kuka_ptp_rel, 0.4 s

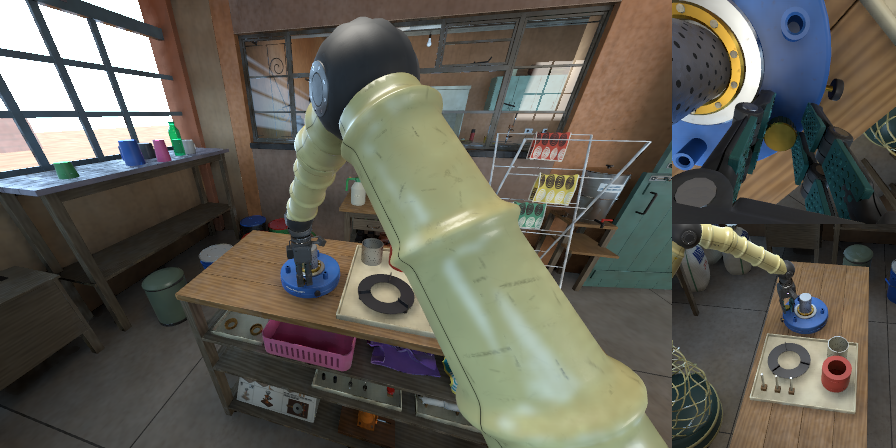R joints 139 -15 11 92 5 -45 101, 780 12 917, 1 -1 -100, -100 -7 0, 28. Torso joints 555. Camera 141 -13 1435, 89 -12 -44, -13 -99 0

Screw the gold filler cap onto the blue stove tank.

PTP_REL {A1 0.04, A2 0.86, A3 1.05, A4 0.30, A5 -2.01, A6 -0.32, A7 18.06}
GRIP(18.1)
